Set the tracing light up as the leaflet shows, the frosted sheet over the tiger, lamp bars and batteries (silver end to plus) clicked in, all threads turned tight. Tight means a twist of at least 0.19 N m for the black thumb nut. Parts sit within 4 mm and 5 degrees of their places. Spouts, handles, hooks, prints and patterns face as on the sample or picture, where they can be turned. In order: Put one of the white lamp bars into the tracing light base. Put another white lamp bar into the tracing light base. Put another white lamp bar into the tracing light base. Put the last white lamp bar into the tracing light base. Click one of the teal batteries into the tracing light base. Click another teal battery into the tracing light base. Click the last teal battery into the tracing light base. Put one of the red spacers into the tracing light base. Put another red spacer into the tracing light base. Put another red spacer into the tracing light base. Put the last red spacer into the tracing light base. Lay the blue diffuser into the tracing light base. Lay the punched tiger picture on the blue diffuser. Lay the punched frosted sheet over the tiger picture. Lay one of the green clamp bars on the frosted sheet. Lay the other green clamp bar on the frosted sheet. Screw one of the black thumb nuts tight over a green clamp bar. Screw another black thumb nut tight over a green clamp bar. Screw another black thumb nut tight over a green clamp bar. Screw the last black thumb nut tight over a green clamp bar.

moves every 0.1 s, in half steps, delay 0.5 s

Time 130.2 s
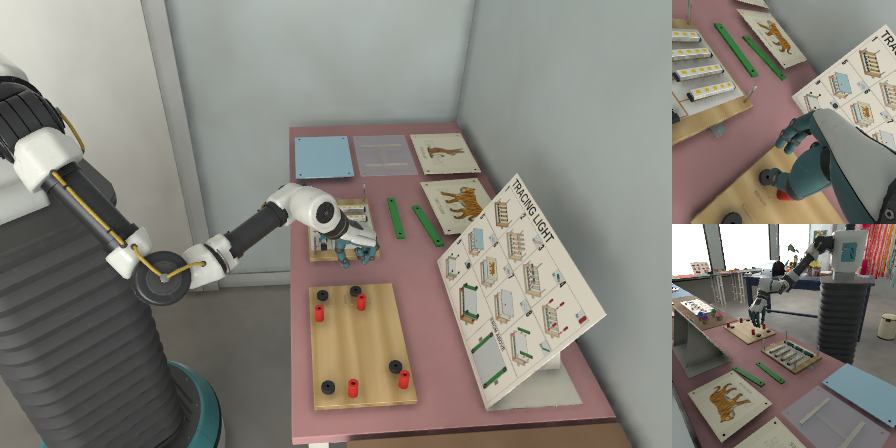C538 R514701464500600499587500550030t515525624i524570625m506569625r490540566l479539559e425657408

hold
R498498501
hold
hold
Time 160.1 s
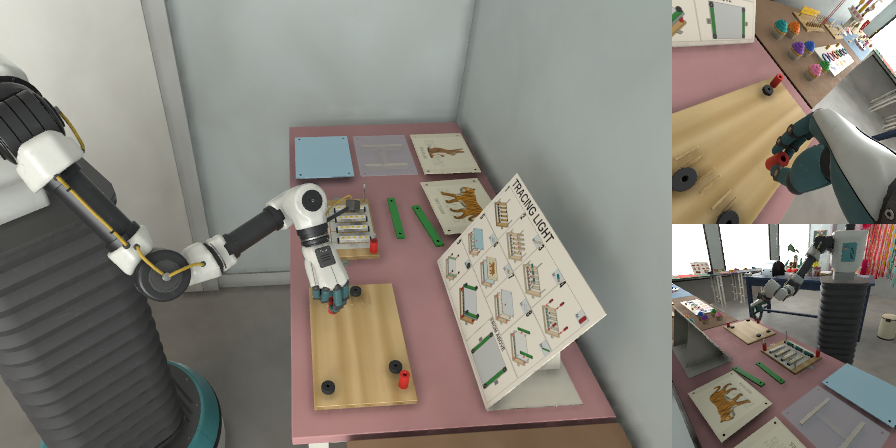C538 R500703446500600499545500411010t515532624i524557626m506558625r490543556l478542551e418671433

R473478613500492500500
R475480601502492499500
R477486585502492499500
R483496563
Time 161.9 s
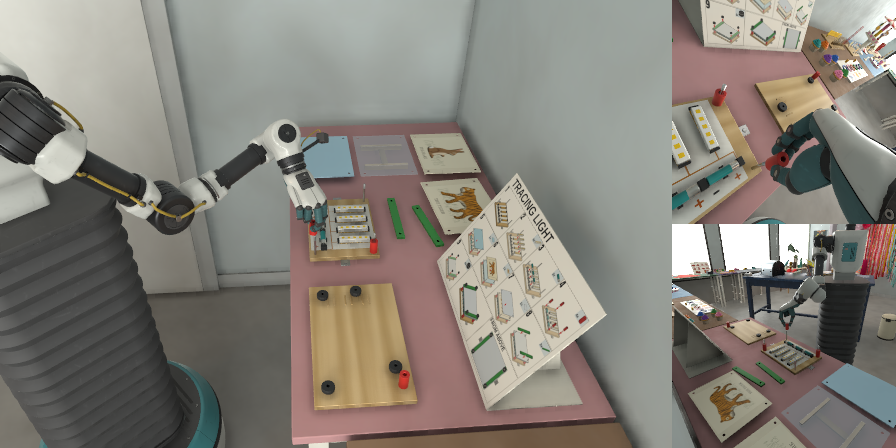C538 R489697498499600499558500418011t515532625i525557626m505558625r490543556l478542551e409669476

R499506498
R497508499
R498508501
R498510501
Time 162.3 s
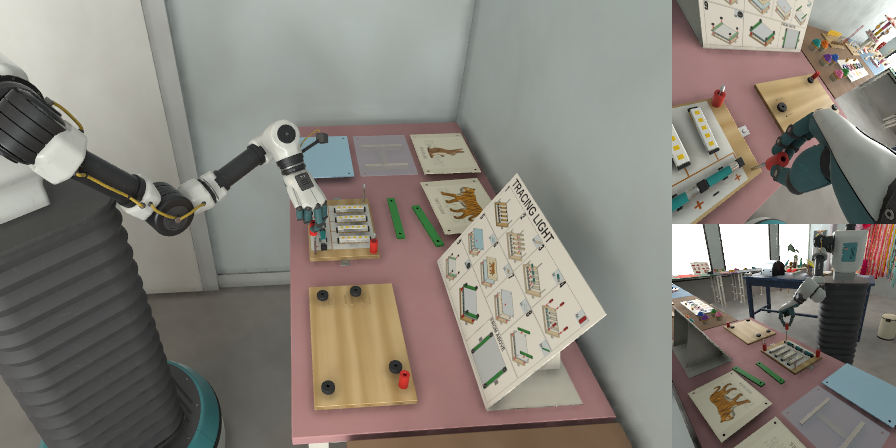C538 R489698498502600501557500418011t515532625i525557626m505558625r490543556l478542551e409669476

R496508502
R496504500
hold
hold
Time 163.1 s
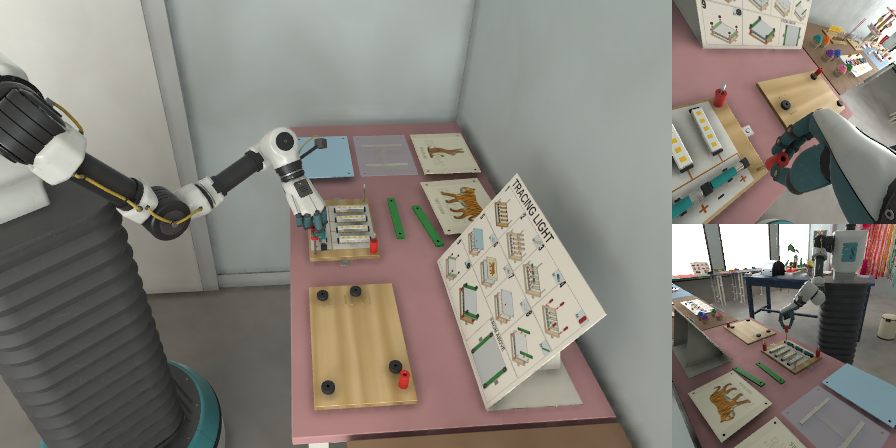C538 R489701498504600503556500417011t515532625i525557626m505558625r490543556l478542551e407671474

R497542499
R497544499
R498538501
R496528502
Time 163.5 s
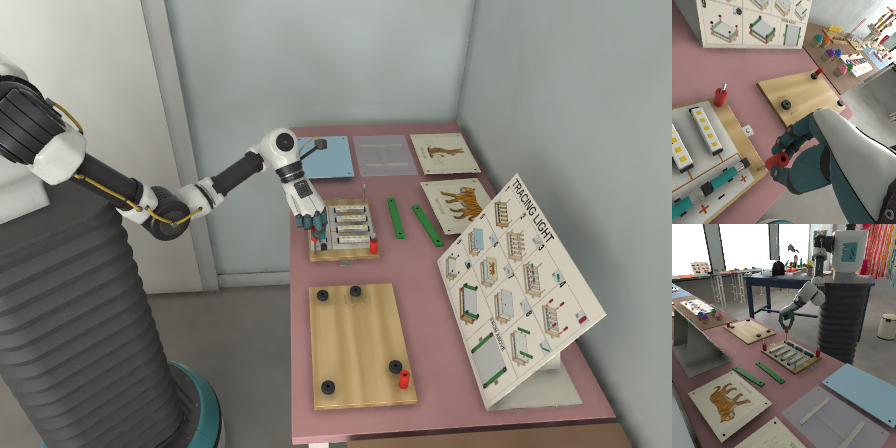C538 R489703498504600503556500417011t515532625i525557626m505558625r490543556l478542551e407671474

R496516500
hold
R497498499
hold
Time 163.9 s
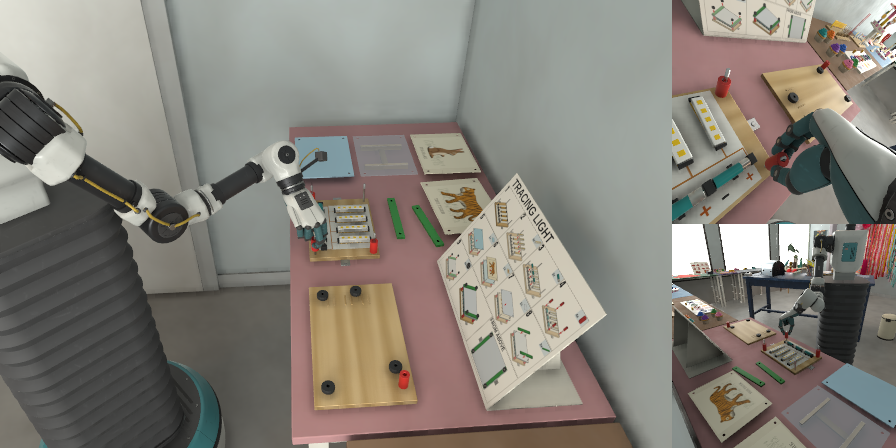C538 R489711498504600503556500417011t514532625i525556626m507558625r490543556l478542551e406672473

hold
R498498501t501505499i499496499m500498499
R498500501t501500500i500500501m500499500
Rt500498500i500502500m500502500
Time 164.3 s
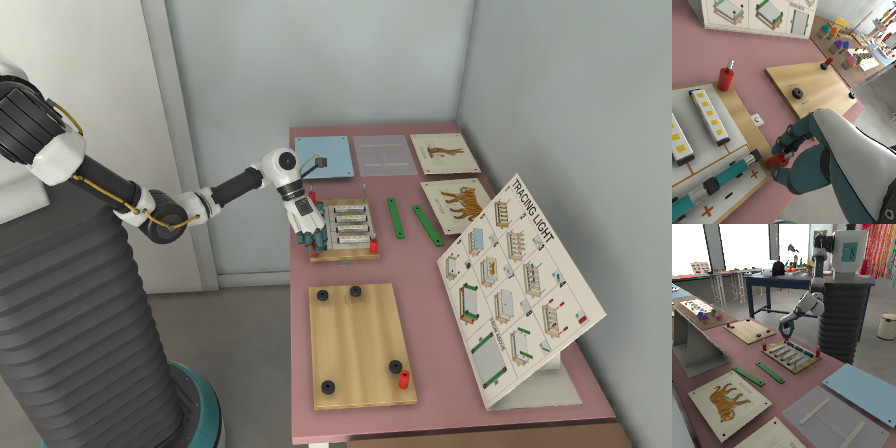C538 R489715498504600503556500417011t514531625i525557626m507559625r490543556l478542551e406673473

R497496499t500496500i500504500m500504500
R497476499t500490500i500515499m500511500r500499502l500499501
R497450499i500515498m500512500r501496504l501498505
R499422498500498500500t501496500i499509499m500507500r500499505l500498504
R502412490t501501500i499501500r500499503l501498505
R516418461498494501500r500501505l501499504
R532438426498488501500l501499504
R546468401498484501500l500500502
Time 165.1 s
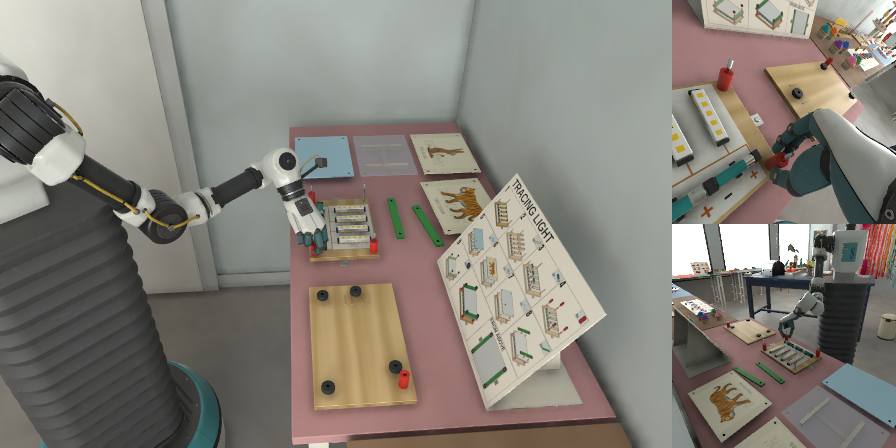C538 R489714498504600503556500417021t514527625i525562626m507563625r490543556l478542551e406673473

R550492391498484501500r500500502l500500501
R551508388498484501500l500500501
R551512388498482501500r500499501
R550512391498482501500r500499501
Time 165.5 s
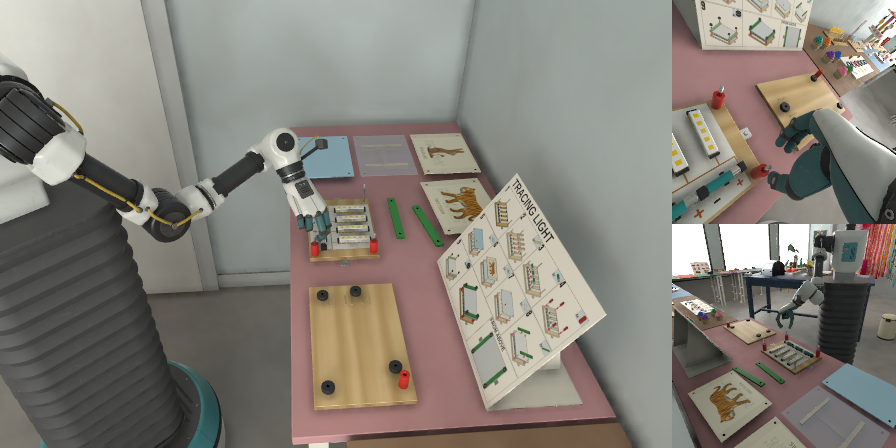C538 R491697493504600503558500419032t515523625i524570626m507570625r490541562l479539557e410672469

R550510391498482501500
R550510391498484501500
R551510388498484501500
R551512388498484501500
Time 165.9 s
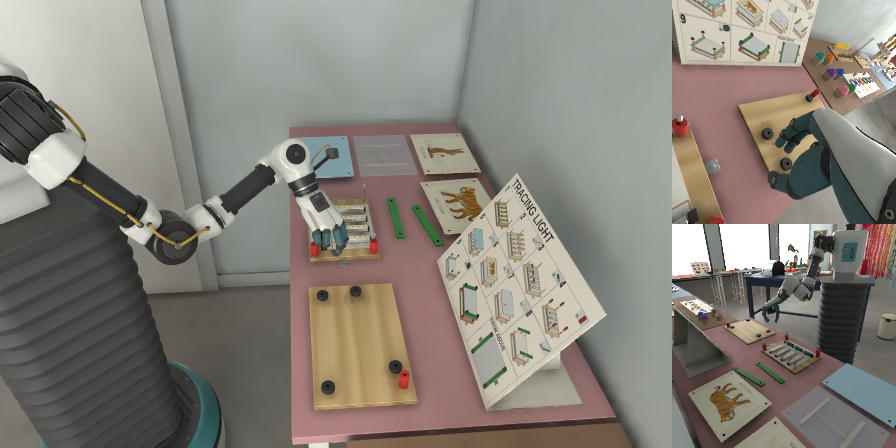C538 R502697472503600502567500426031t515524625i524570626m507570625r490541565l478539559e417672448

R552512390500482500500
R552512390500482500500
R550510391497482499500
R550510391497484499500
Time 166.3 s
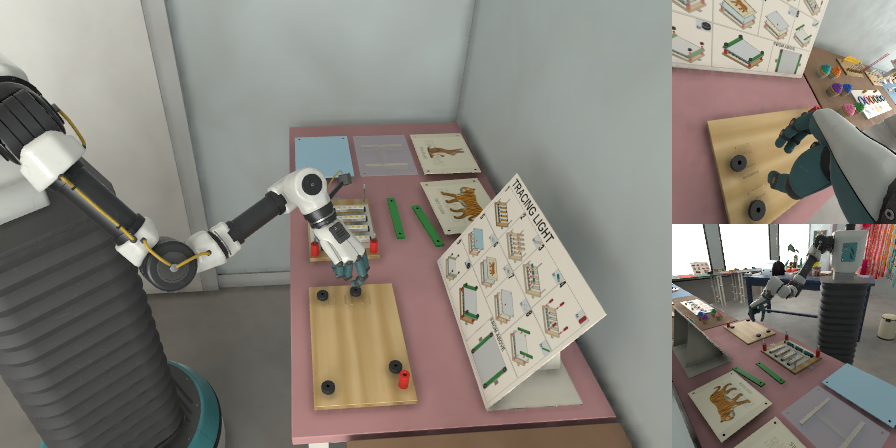C538 R512700450501600501575500434031t515524625i524570626m507570625r490540566l478539560e423667425

R547512394497484499500
R545510404497486499500
R536510420497488499500
R526512442498490501500
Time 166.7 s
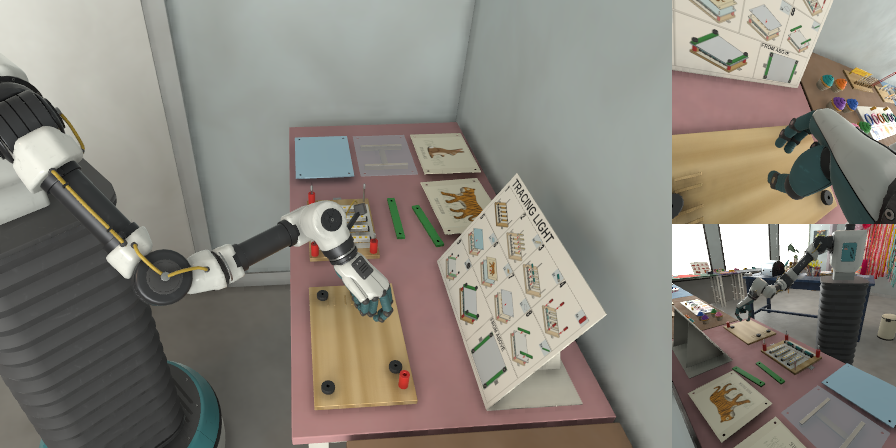C538 R521703431500600501582501443031t515524625i524570626m507570625r490540566l478539560e425659412

R515516463
R505512485499498498500
hold
R496496500
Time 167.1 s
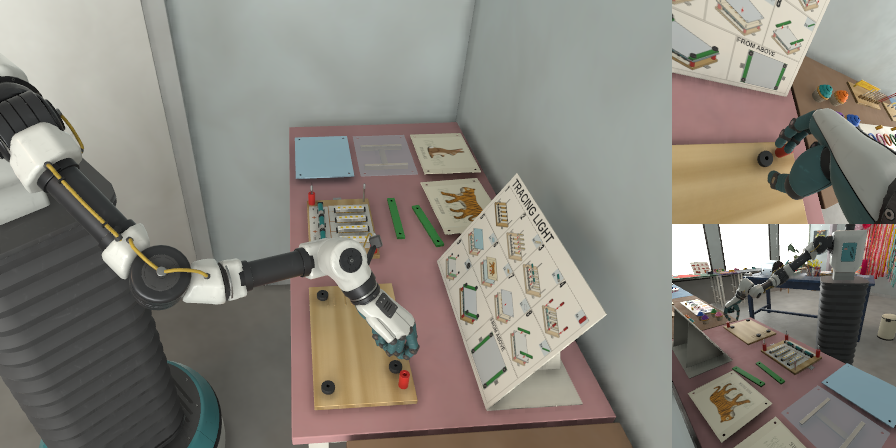C538 R532706408500600500588500453031t515524625i524570626m507570625r490540566l478539560e430650406

R496494502500500500500
hold
hold
hold
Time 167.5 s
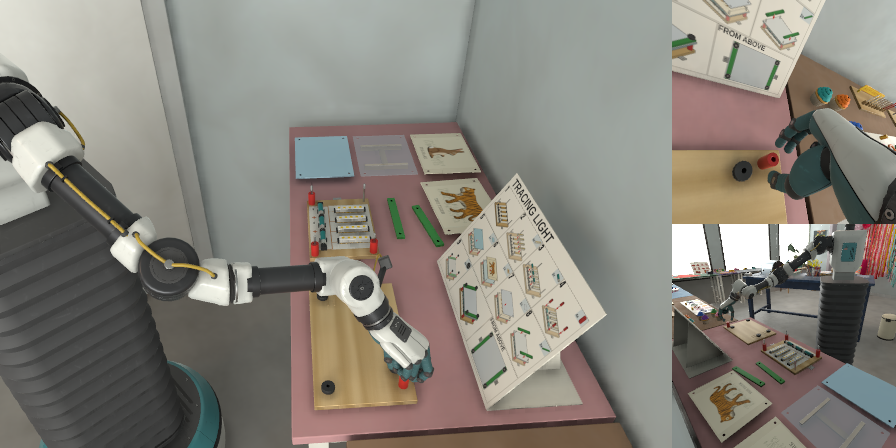C538 R535709401500600500590500456031t515524625i524570626m507570625r490540566l478539560e432650408

hold
hold
hold
hold
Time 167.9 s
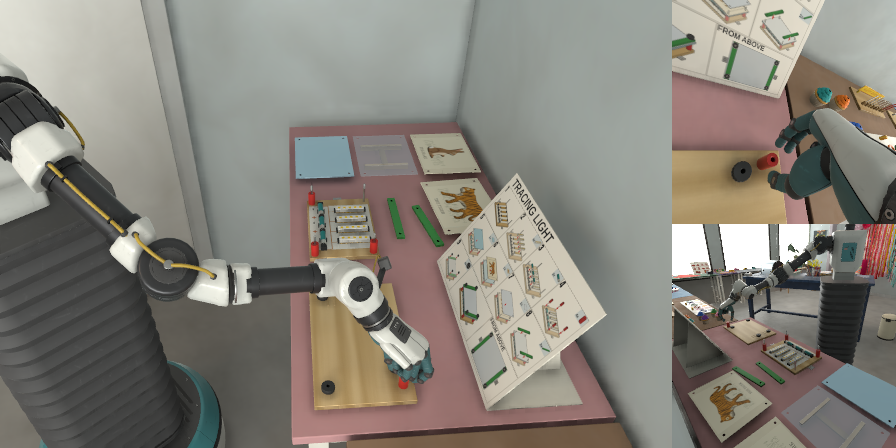C538 R535709401500600499590500456031t515524625i524570626m507570625r490540566l478539560e432650408

R499502503
R502510504500498500500
R502520506
R500524504
R496520502
R496512502
hold
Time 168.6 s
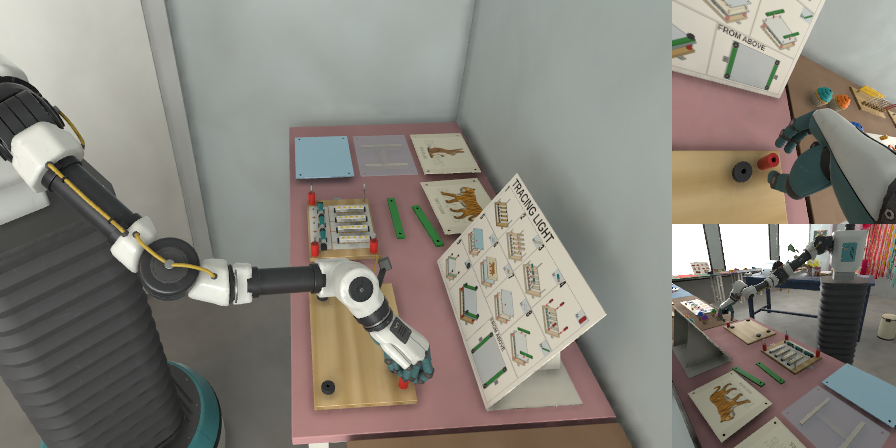C538 R536710401500600500590500456031t515524625i524570626m507570625r490540566l478539560e432650410

hold
hold
Rt500507500i500494500m500495500
hold
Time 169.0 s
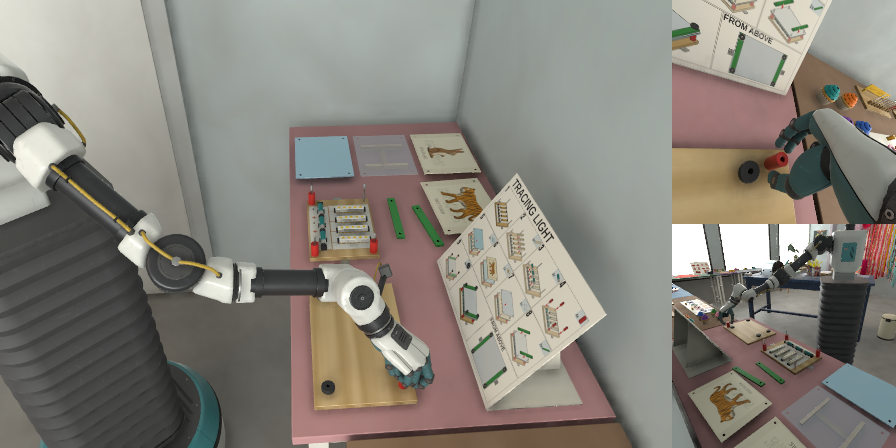C538 R536714401500600500590500457031t515524625i524570626m507570625r490540566l478539560e433652413

Rt500507500i500494500m500495500
Rt500506499i500494499m500495500
Rt500506499i500494499m500495500
Rt500505500i500494500m500495500
Rt500500499i499500500m500499500
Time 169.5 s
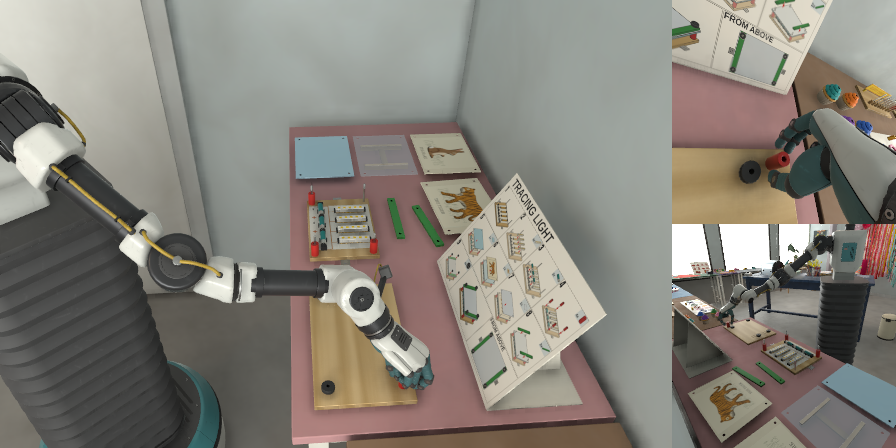C538 R536715402500600500590500457026t515527625i524567626m507568625r490540566l478539560e433652414

Rt500506498i499499499m499498499r500500499l500500499
Rt501512496i499497498m499496498r500500497l501500497
Rt501515495i499494498m499494497
Rt501513496r500500497l501501497
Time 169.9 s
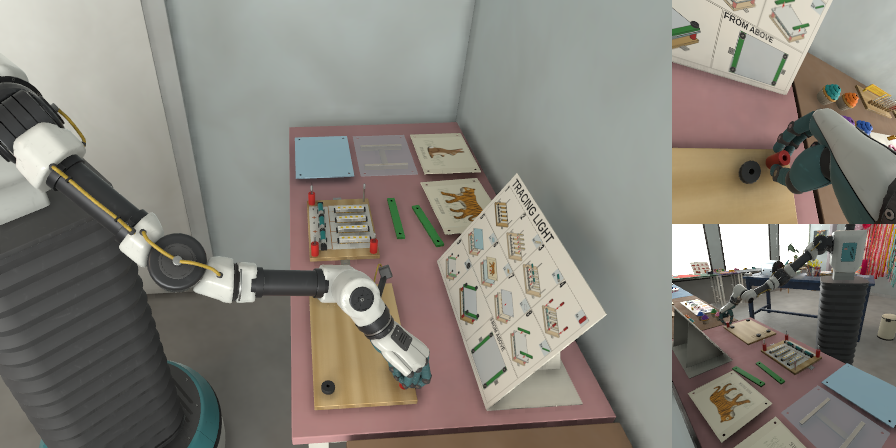C538 R536715402500600500590500457014t515532625i524560625m507562626r490540566l478539560e433652414

Rm500493497r500500497l501501497
Ri499493498
Rr500500497l500500498
Ri499494498r500500497l500500498
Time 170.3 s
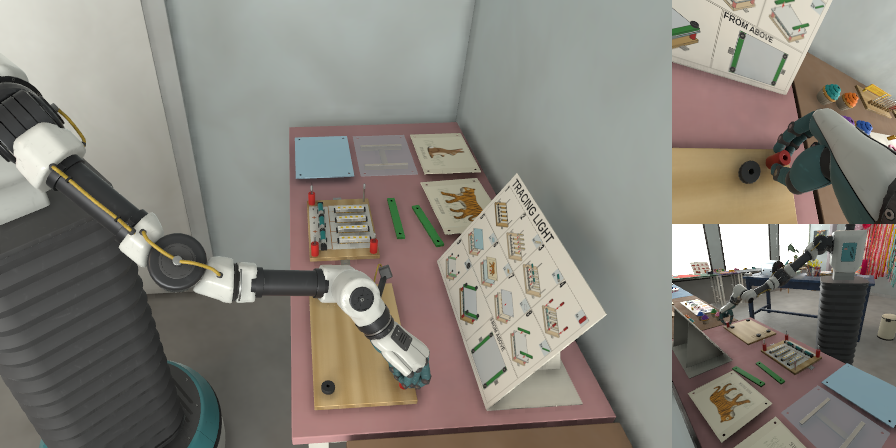C538 R536715401500600499590500457012t515534624i524560625m506562625r490540563l479539557e433652414

hold
R496488500r500501498l500501498
R496476500
R496460500
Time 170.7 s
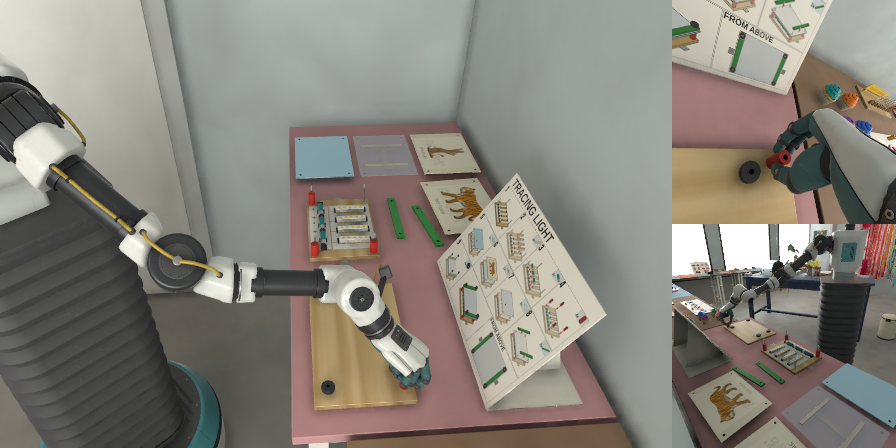C538 R536715402500600500590500457011t515534624i524560625m506562625r490540560l479540554e433652414

R496448502r499501499l500501499
R496454502
R496470502
Rr500501499
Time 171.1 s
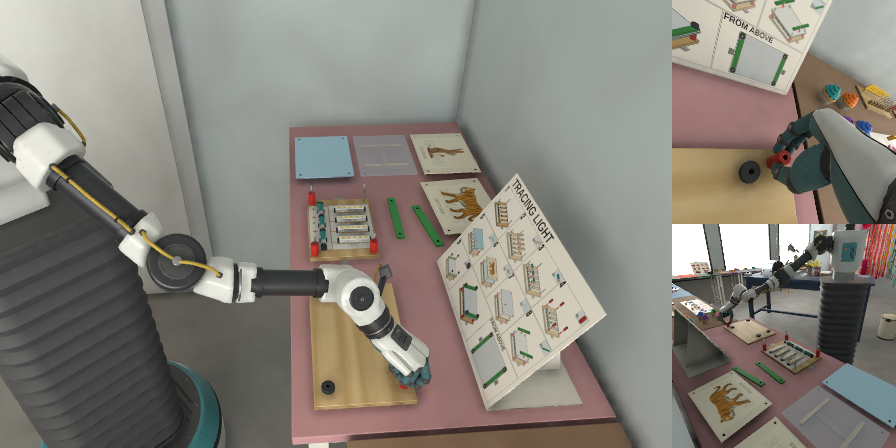C538 R536713401500600499590500457011t515534624i524560625m506562625r491541558l479541552e433651413

hold
hold
B501501503
B505504513
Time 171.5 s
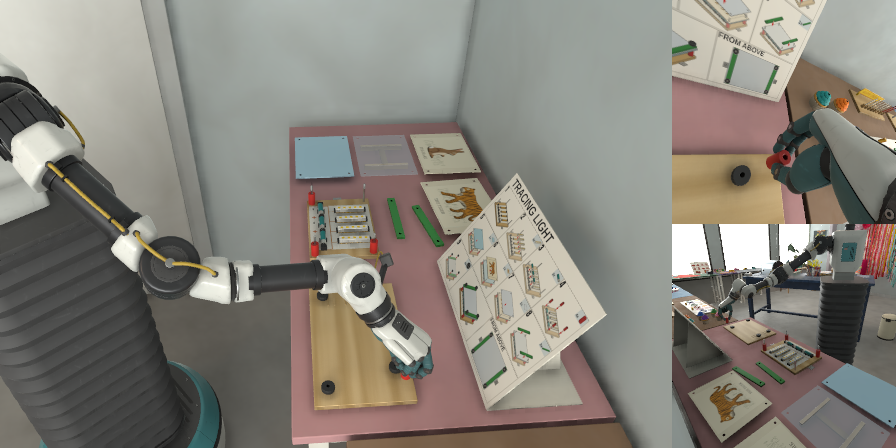C538 R536706401500600499590500457011t515534624i524560625m506562625r490542557l478542551e432649408

B511507528
R498496505500500500500 B517511543
B522515555
B526519566
B529521573
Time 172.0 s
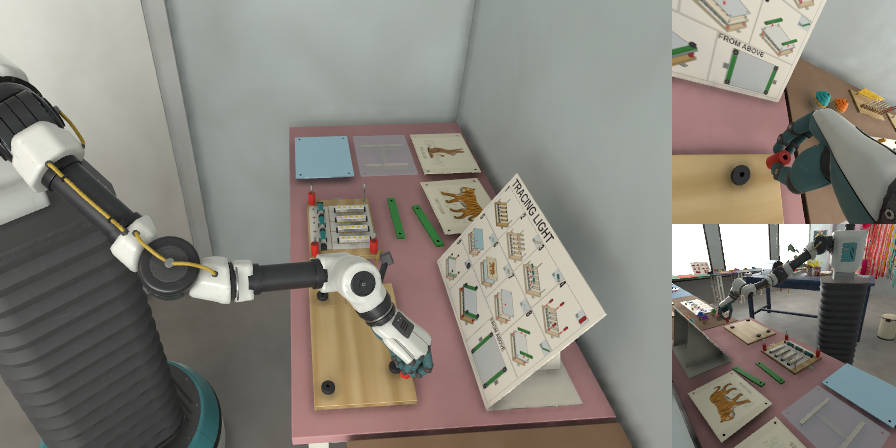C538 R537706403500600500591500457011t515534624i524560625m506562625r490542556l478542551e433649410

R494494502 B529521575
B529521575
B528521572
B526519567
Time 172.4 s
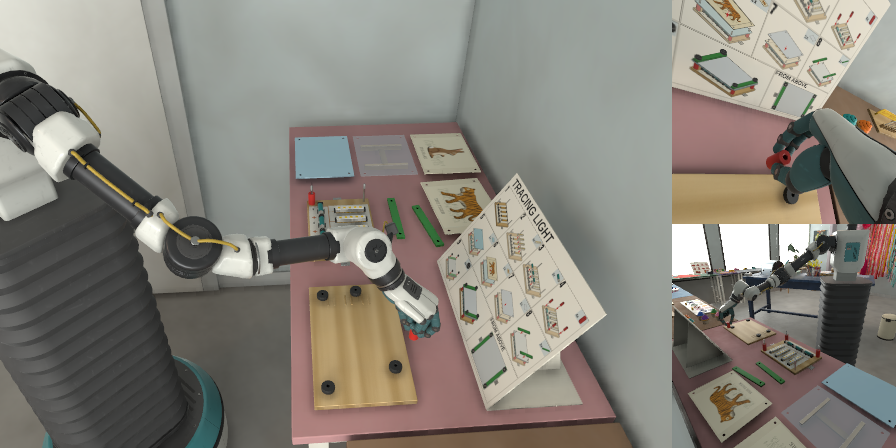C538 R544706431500600500595500467011t515534624i524560625m506562625r490542556l478542551e440649426

B522516558
B517512545
B512508531
B506504516
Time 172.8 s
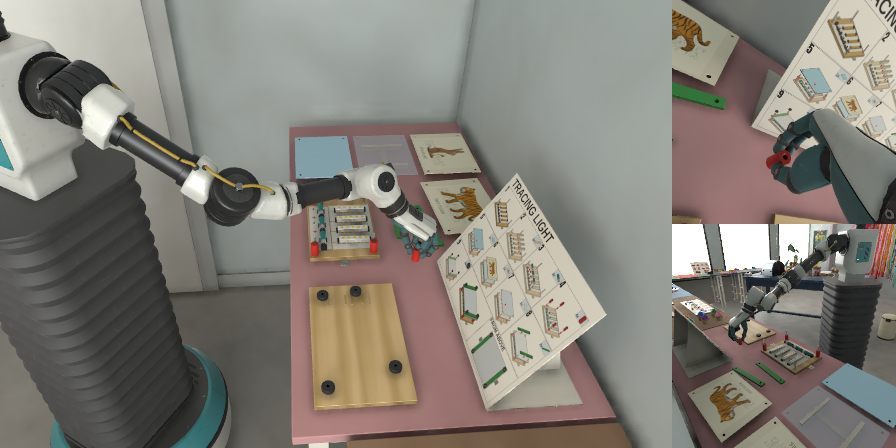C538 R551706491500600500599500488011t515534624i524560625m506562625r490542556l478542551e450649463

hold
hold
hold
hold
